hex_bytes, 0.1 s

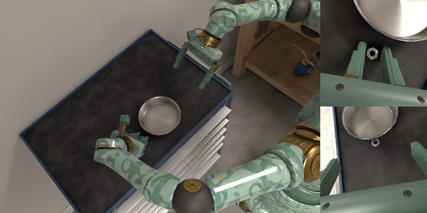R -1 817 531, -53 71 -48, -67 0 74, 110. L -180 928 356, 28 82 50, 88 -1 -48, 24. Camera 946, -11 89 45, 99 12 0

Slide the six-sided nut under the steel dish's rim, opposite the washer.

8008008008008008000007B77EA7D07B9898865C7C
